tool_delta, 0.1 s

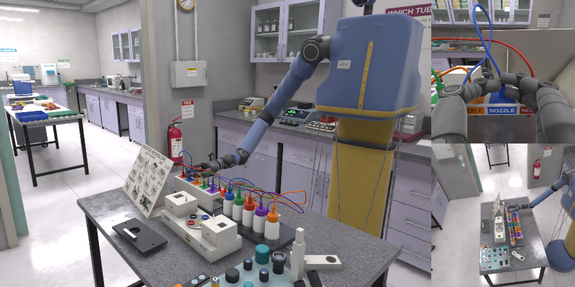R -137 554 1400, -77 5 -63, -63 6 78, 1, tips 0 -15 158, 15 4 160, -15 13 162. Base. Camera 690, 0 27 96, 100 1 0

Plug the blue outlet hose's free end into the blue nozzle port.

R490501499500499500499t500513493i500491494m500487493 B500500500
